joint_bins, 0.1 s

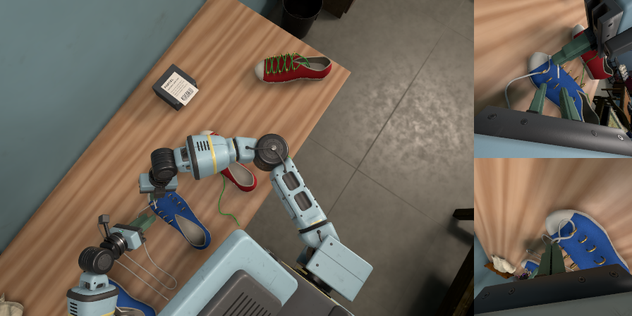R joints 121 31 -82 81 106 -72 90, 607 -82 90, 3 51 -86, -67 -63 -39, 1. L joints 118 26 -82 83 116 -59 -2, 576 -16 97, -5 -72 -69, -76 -42 50, 26. Torso joints 313. Base. Camera 350 -181 1175, 10 -16 -98, -80 -60 1

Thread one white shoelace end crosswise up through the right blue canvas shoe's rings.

129 126 127 128 123 127 118 0 126 123 130 116 135 117 120 61 128 128 128 128
